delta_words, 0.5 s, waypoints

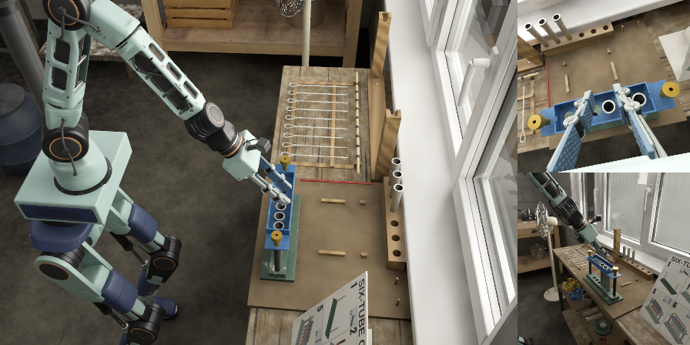R 18 992 829, 60 80 -7, -11 -1 -99, 34. Base. Camera 2017, -3 74 67, 100 4 0

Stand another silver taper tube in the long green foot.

R right 87 up 6 away 21 ccw 1 B500500500
